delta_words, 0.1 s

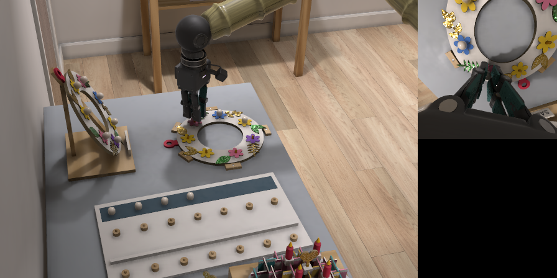R -30 914 1277, 0 100 1, -51 1 -86, 11. Camera 961, 1 62 79, 100 -1 0

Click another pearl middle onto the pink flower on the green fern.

R right 1 down 5 close 11
